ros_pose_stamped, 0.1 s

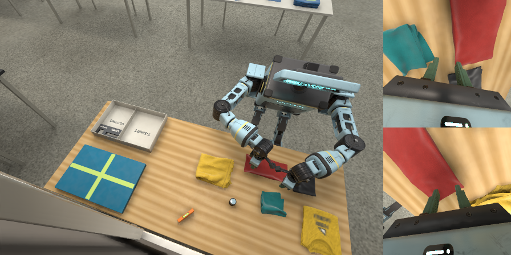R 560 -113 76, 0 5 -100, 93 -36 -2, 39. L 617 55 73, -5 -3 -100, -93 36 4, 40. Base. Camera 1070 -310 1136, -51 -19 -84, -32 95 -2
right_pose: {position: {x: 0.5601, y: -0.1130, z: 0.0763}, orientation: {x: -0.824, y: -0.567, z: -0.017, w: 0.021}}
right_gripper: {position: 0.0387}
left_pose: {position: {x: 0.6175, y: 0.0552, z: 0.0729}, orientation: {x: 0.565, y: -0.825, z: -0.003, w: 0.028}}
left_gripper: {position: 0.0401}
base: {forward: 0.0000, left: 0.0000, turn_left: 0.000}

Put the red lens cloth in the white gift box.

right_pose: {position: {x: 0.5399, y: -0.1030, z: 0.0803}, orientation: {x: -0.863, y: -0.504, z: -0.025, w: 0.021}}
left_pose: {position: {x: 0.6133, y: 0.0434, z: 0.0759}, orientation: {x: 0.506, y: -0.862, z: 0.011, w: 0.028}}
base: {forward: -0.0001, left: -0.0001, turn_left: 0.000}
